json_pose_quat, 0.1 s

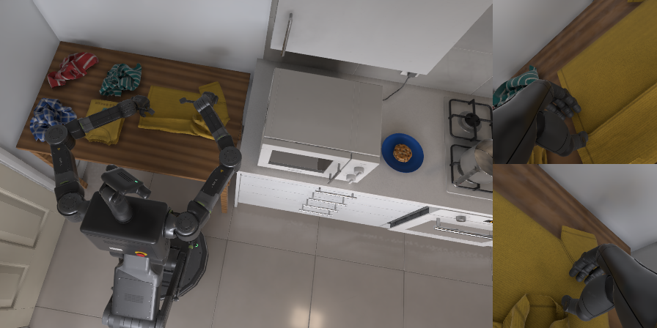R 716 -155 809, -4 0 -100, 100 1 -4, 32, tips 15 23 124, 21 70 125, 4 70 126, -13 71 121, -28 73 110. L 635 143 808, -4 0 -100, -100 0 4, 32, tips 15 -23 124, 21 -70 126, 4 -70 125, -12 -71 121, -28 -72 109. Base. Camera -145 -420 2441, 34 1 -94, 16 -99 5
{"right": {"position": [0.716, -0.155, 0.809], "rotation": [0.014, -0.704, -0.709, 0.015], "gripper": 0.032, "thumb": [0.015, 0.023, 0.124], "index": [0.021, 0.070, 0.125], "middle": [0.004, 0.070, 0.126], "ring": [-0.013, 0.071, 0.121], "little": [-0.028, 0.073, 0.110]}, "left": {"position": [0.635, 0.143, 0.808], "rotation": [0.012, 0.708, -0.706, -0.014], "gripper": 0.032, "thumb": [0.015, -0.023, 0.124], "index": [0.021, -0.070, 0.126], "middle": [0.004, -0.070, 0.125], "ring": [-0.012, -0.071, 0.121], "little": [-0.028, -0.072, 0.109]}, "base": [0.000, 0.000, 0.000]}

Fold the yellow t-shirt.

{"right": {"position": [0.730, -0.155, 0.812], "rotation": [0.000, -0.704, -0.710, 0.001], "index": [0.021, 0.071, 0.125], "ring": [-0.013, 0.071, 0.122], "little": [-0.028, 0.073, 0.109]}, "left": {"position": [0.648, 0.144, 0.811], "rotation": [-0.001, 0.708, -0.706, -0.002], "ring": [-0.012, -0.070, 0.122], "little": [-0.028, -0.072, 0.110]}}
